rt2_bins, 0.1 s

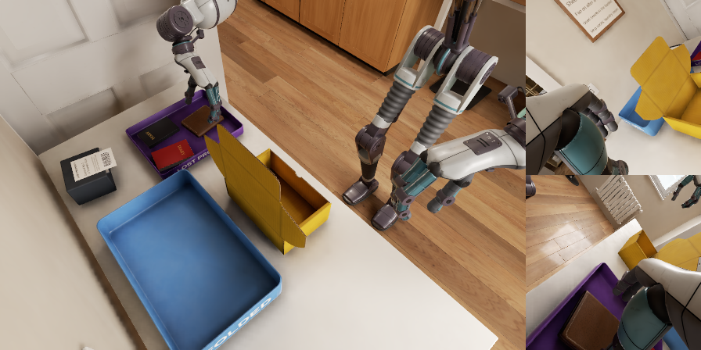R 702 -358 68, 33 7 -94, -13 99 2, 106, tips 21 -5 154, 30 121 155, 6 121 154. L 656 339 301, 34 -1 -94, -84 45 -31, 50, tips 22 -23 153, 30 -93 154, 6 -93 154. Base. Camera 1051 423 834, -35 -47 -81, -77 63 -4

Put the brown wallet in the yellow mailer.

0 128 128 126 128 128 128 29 128 128 128 128 128 128 128 128 128 128 128 128 128 128 128 146 128 128 128 128 128 128 128 128 128 128 128 128
